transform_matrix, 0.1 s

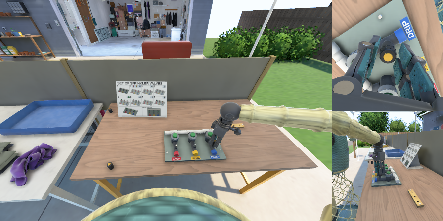R 509 -294 101, 0 0 -100, -72 69 0, 35. Base. Head 0 41. Camera 135 -1 664, 76 -1 -65, -1 -100 0
matrix: -0.694 -0.720 -0.001 0.509 -0.720 0.694 0.004 -0.294 -0.002 0.004 -1.000 0.101; gripper: 0.035
base: 0.000 0.000 0.000
head: -0.007 0.713

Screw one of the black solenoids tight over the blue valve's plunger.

matrix: -0.730 -0.683 -0.001 0.509 -0.683 0.730 0.005 -0.294 -0.002 0.004 -1.000 0.101; gripper: 0.020
